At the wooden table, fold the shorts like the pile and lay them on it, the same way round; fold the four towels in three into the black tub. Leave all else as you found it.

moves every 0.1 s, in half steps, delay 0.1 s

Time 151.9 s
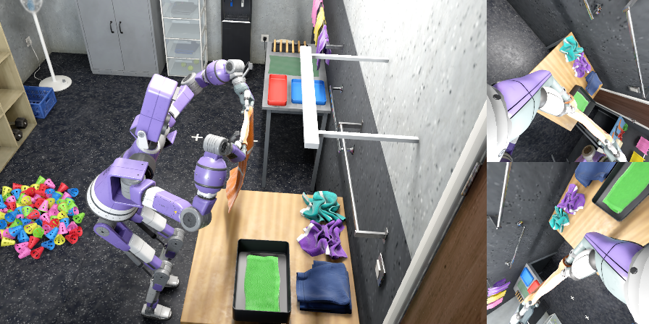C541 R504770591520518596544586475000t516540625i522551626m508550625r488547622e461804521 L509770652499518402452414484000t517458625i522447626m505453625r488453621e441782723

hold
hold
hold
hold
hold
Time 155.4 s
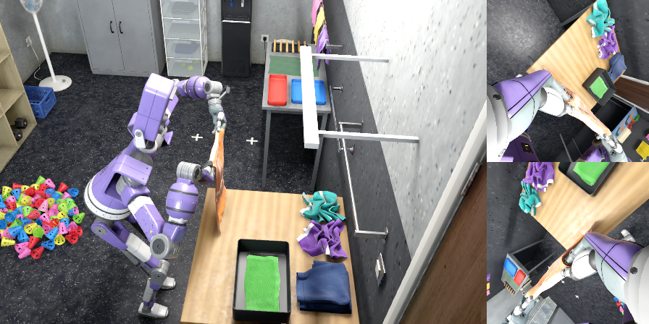C541 R475802588513515598529594482000t516540625i522551626m508550625r488547622e437823500 L481802649492515401468406488000t517458625i522447626m505453625r488453621e420798734

R554542494491500501500 L555542496508500498500
R553544495490500499500 L553544495508500498500
R548542495488502500500 L548542495511498498500
R545540494488502500500 L546540496512498497500e533490485
R545540494488502500500 L546540496511500496500e534490487
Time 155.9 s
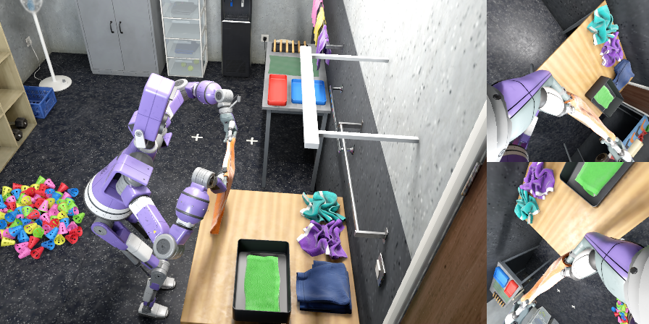C541 R489814587513524596529592473000t516539625i522551626m508550625r488547622e440827503 L495814647493524403467408480000t517458625i522447626m505453625r488453621e430796731

R548542495488500500500 L548542495511500496500e537490483
R546542496488500500500 L548544495511498498500
R545542494488502500500 L546542496512498497500
R545542494488502500500 L545542494512498497500
R547542493488502500500 L545542494511498496500
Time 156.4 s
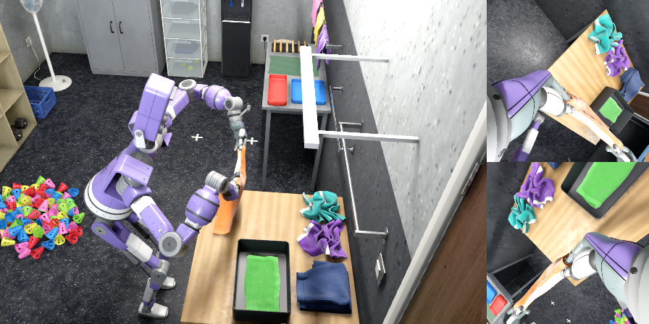C541 R502825585513534593529589464000t516539625i522551626m508550625r488547622e444829507 L508825646493534406464412471000t517458625i522447626m505453625r488453621e440794726

R546542496489502497500 L546542496510498497500
R546542496489502497500 L546542496511500498500
R546544496488500500500 L545544494511500498500
R547542493488500500500 L545544494510498497500
R545542494490500499500e517514525 L546544496510498497500
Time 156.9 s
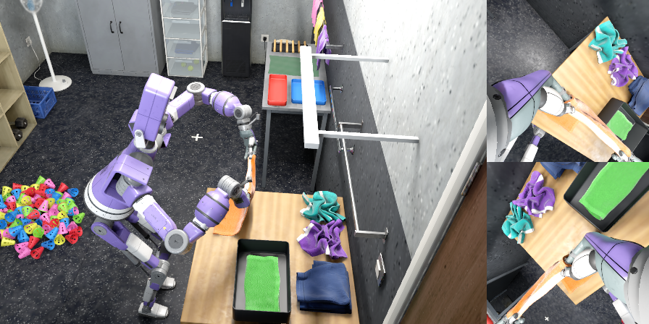C541 R514837584513543589529584455000t516539625i522551626m508550625r488547622e448830512 L520837645495543410462415462000t517458625i522447626m505453625r488453621e450795720

R545544494492500498500e516518528 L546544496510500497500e537500469
R546546496493500500500 L545544494510500497500
R546544496491502501500 L547542493508500498500
R544544495490502499500 L545544494508500498500
R546544496492500498500 L544544495508500498500
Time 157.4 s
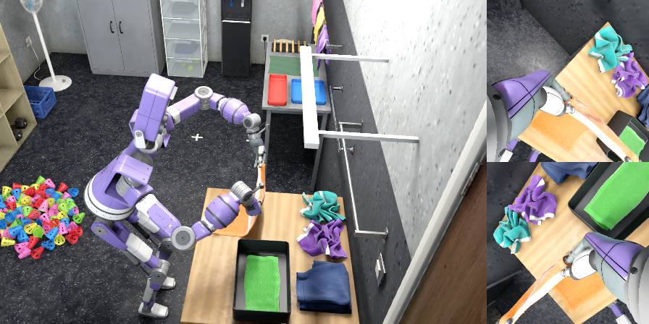C541 R527849583513550586529580448000t516539625i522551626m508550625r488547622e453833519 L532850643495550413460419456000t517458625i522447626m505453625r488453621e460797711

R546544496492500498500 L545544494508500498500
R545542494492500498500 L545544494508500498500
R545544494490500499500 L545546494510500497500
R546544496491502501500 L545544494510500497500
R542542496491502501500 L544542495508500498500
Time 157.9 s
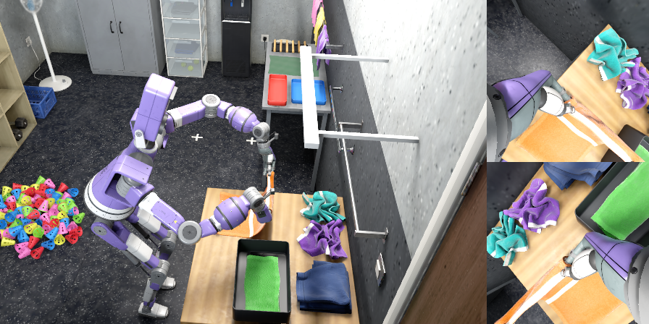C541 R539862581513556582531576443000t516539625i522551626m508550625r488547622e458833528 L544862642496556417458424450000t517458625i522447626m505453625r488453621e469803700

R537538497492500498500 L539540496508498498500
R531530498495500499500 L530530496
R524524498496502500500 L522522499503500498500
R511512498497502499500 L512512500503500498500
hold
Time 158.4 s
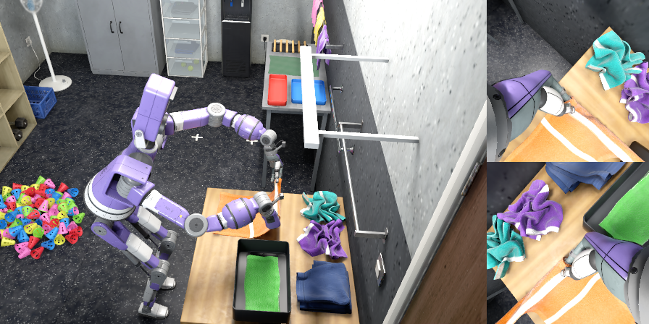C541 R547870581513561578530573439000t516539625i522551626m508550625r488547622e462832535 L553870641496560420457427447000t517458625i522447626m505453625r488453621e474807691

hold
hold
hold
R502500499
hold
R502498499 L500498500
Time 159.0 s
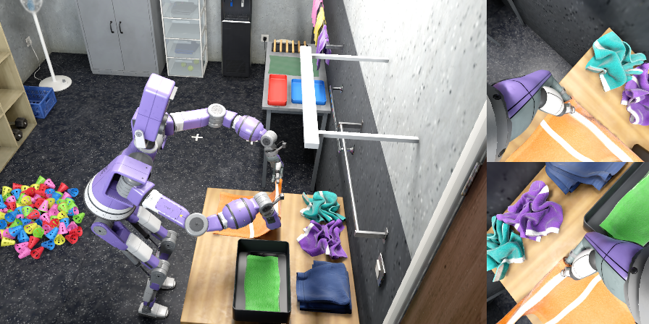C541 R547870581514561578530573438000t516539625i522551626m508550625r488547622e461832534 L553870641497561421457427446000t517458625i522447626m505453625r488453621e474807691

R504490500502500499500 L505490501498500501500
R512480500 L513482502496500500500
R519470501504500500500 L519472501496500500500e507492484
R521464500507500500500 L522464501494500501500e508486479
R522460499507500500500 L523456500493500500500
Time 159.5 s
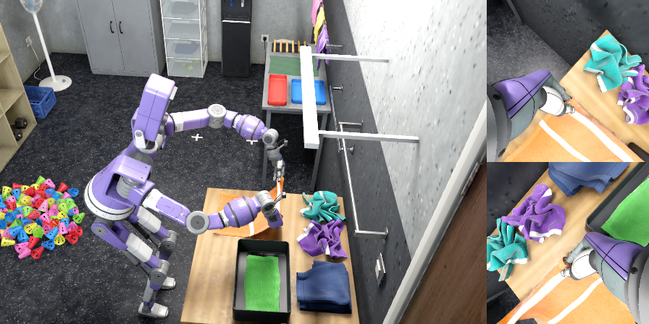C541 R550866581514558580531574441000t516539625i522551626m508550625r488547622e464828537 L556866641497558419457426448000t517458625i522447626m505453625r488453621e475806688

R522454499508500498500 L522454501491500501500
R516452500508500498500 L517454502491500501500
R513452499506500499500 L513452502493500500500
R509450499506500499500 L508450502494500501500
R504450500506500499500 L506450503494500501500
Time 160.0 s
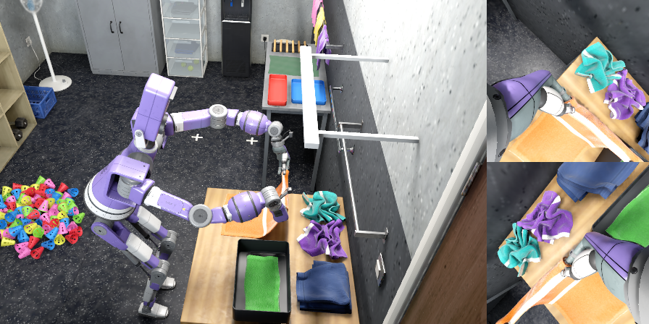C541 R555853581514553584532578446000t516539625i522551626m508550625r488547622e467821539 L561853641497552415458422454000t517458625i521447626m505453625r488453621e477803684

R502452499506500499500 L504452502494500501500
R502448499506500499500 L504448502493500500500
R502452499506500499500 L501452502
R502458499505500501500 L499458503496500500500
R502464499504500500500e504474495 L501464502
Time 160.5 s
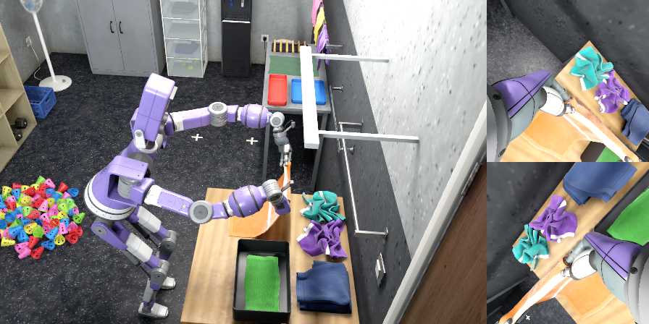C541 R555840581515548587532581450000t516539625i522551626m508550625r488547622e468816539 L561840641496548412458420458000t517458625i521447626m505453625r488453621e477798683

R500474500e504482495 L502476503497500502500
L500488500
R500496500
hold
hold
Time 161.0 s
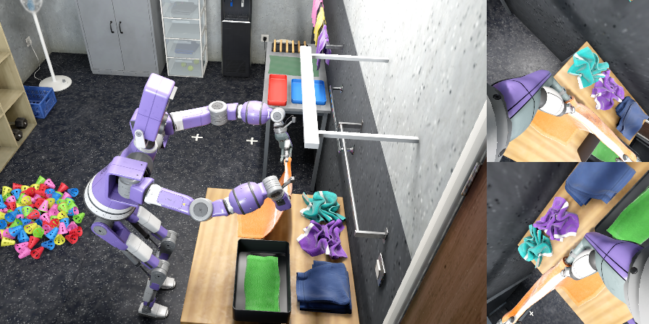C541 R556835581515546587532581451000t516539625i522551626m508550625r488547622e468813539 L561836642496546411459418460000t517458625i521447626m505453625r488453621e477797682

hold
hold
hold
hold
L499500503
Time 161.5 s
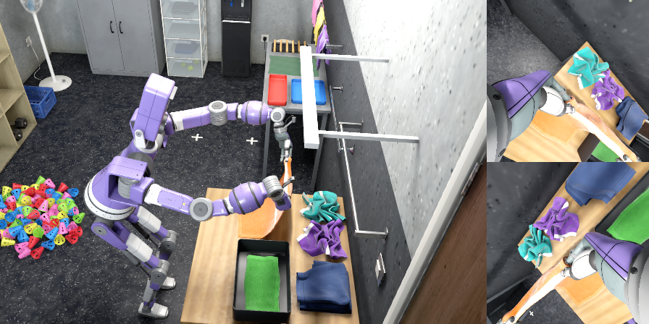C541 R556835581515546587532581451000t516539625i522551626m508550625r488547622e468814539 L561836642496546411459418460000t517458625i521447626m505453625r488453621e477797682

R496500500 L497500502 B502500500
R491500501 L492498502 B504500500
R488502500 L488500503 B507499500
R485502502 L484500505 B509499500
R480500502 L481500504e485490534 B510499500
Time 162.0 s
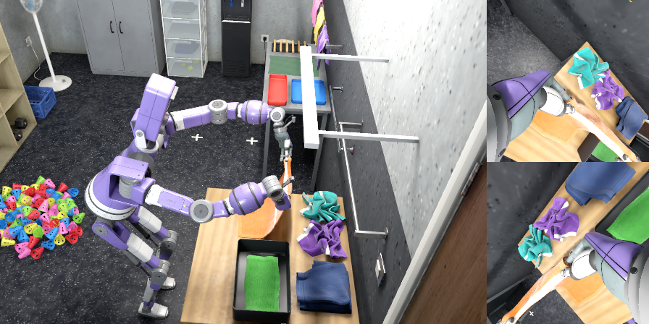C541 R555836581515546587532581451000t516539625i522551626m508550625r488547622e470816536 L561835642496546411459418460000t517458625i521447626m505453625r488453621e478797687

R476500502 L477500504 B512499500
R471498503 L472500507 B513499500
R471498503 L471500505 B514499500
R470502504 L471500505 B515499500
R468500505 L469500506 B516499500
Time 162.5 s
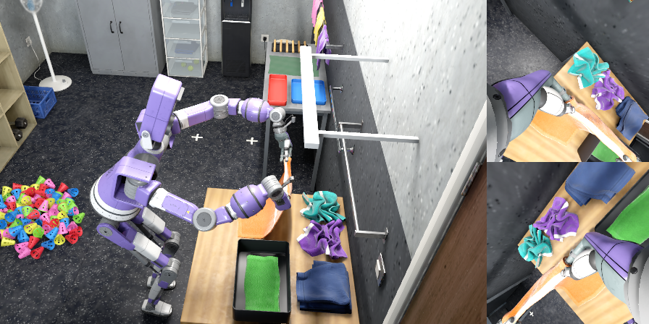C541 R555835581515546587532581451000t516539625i522551626m508550625r488547622e473821529 L561835642496546411459418460000t517458625i521447626m505453625r488453621e480795696

R468500505 L467500508 B517499500
R471500505 L469500506 B516499500
R470500504 L471500505 B515499500
R470500504 L471500505 B514498500
R471500503 L473498504 B513498501
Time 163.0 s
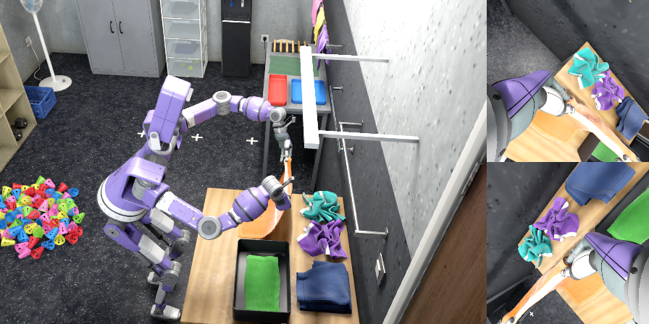C541 R555835581515546587532581451000t516539625i522551626m508550625r488547622e478825523 L561836642496546411459418460000t517458625i521447626m505453625r488453621e482795703

R476500502 L477498504 B512499501
R480500502 L481500504 B511500500
R483500503 L484500505 B509500500
R487498501e494498490 L486500504 B506499500
R491498501 L489500502 B504499500
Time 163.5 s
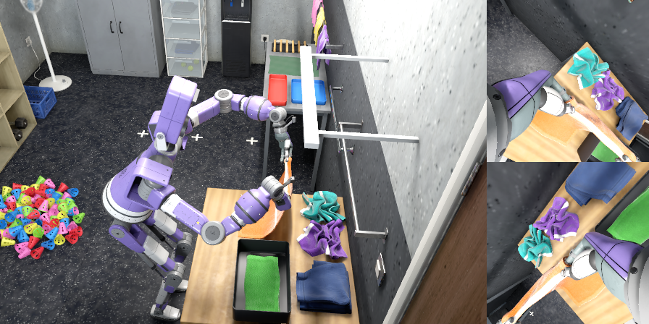C541 R556836581515546587532581451000t516539625i522551626m508550625r488547622e481827519 L562836642496546411459418460000t517458625i521447626m505453625r488453621e484795706

hold
hold
hold
hold
L500498500
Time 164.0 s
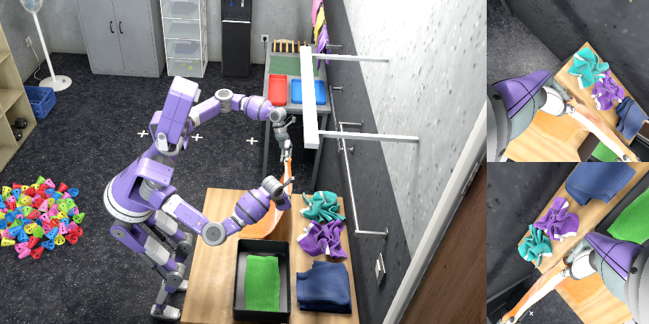C541 R556835581515546587532581451000t516539625i522551626m508550625r488547622e481827519 L561836642496546411459418460000t517458625i521447626m505453625r488453621e484795707

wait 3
L500500500
hold
R502506499 L502506499
R505514497497500499500 L503514498502500499500
R509526495496500500500 L507526496504500500500
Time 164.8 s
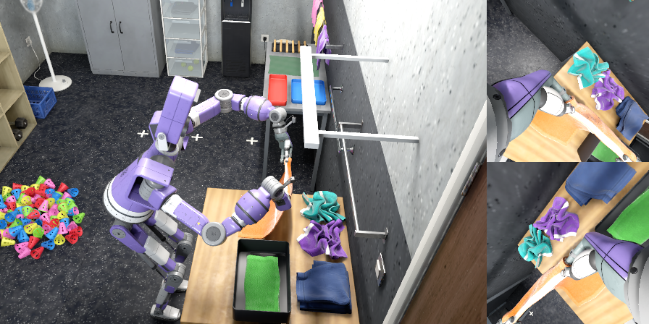C541 R556837581515547587533581451000t516539625i522551626m508550625r488547622e481827519 L562837641496546411459418459000t517458625i521447626m505453625r488453621e484795706

R510534494494500501500 L510534494506500499500
R514542492492500502500 L513540495508500498500
R517546493492500502500 L513544495509500499500
R517548493492500502500 L515546494509500499500
R517548493493500500500 L515548494509500499500
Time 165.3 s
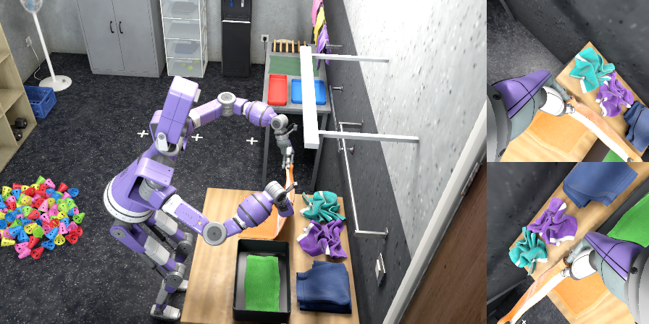C541 R560848579514553584531578446000t516539625i522551626m508550625r488547622e481829521 L565848640496552415458422454000t517458625i521447626m505453625r488453621e488798702

R517546493491500501500 L515548494511500498500
R516546495489502502500 L516546495511500498500
R516546495488502500500 L515548494511500498500e518506476
R518546494488500500500 L517546493511500498500
R516546495488500500500 L517544493512500497500
